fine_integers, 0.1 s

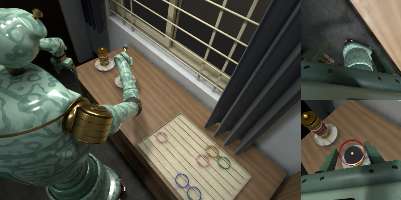R 660 17 186, 64 37 -68, 50 -86 0, 67. L 423 279 165, 1 0 -100, 17 -98 0, 110. Base. Camera -132 -501 980, 58 23 -78, 42 -90 5
66010,1691,18643,-26089,-7038,-11441,6717,42294,27942,16535,-31284,-2722,-135,11000,0,0,0

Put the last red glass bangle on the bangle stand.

65958,1685,17582,-26093,-7021,-11437,6411,42283,27943,16544,-31286,-2725,-138,11000,0,0,0
